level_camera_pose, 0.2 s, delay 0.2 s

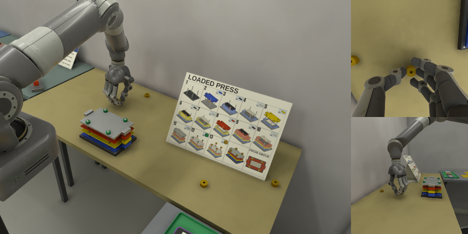R -221 750 1169, -1 100 -2, -71 -2 -70, 22, tips 0 -19 175, 30 12 176, 0 26 179, -30 13 176. Base. Camera 794, 4 58 81, 100 -7 0
R445687542499600498429498430022t500500500i500500500m500500500r500500500 B500500500

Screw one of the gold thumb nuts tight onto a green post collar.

R445684541499600498429498429007t500506498i500502500m500487496r500502500
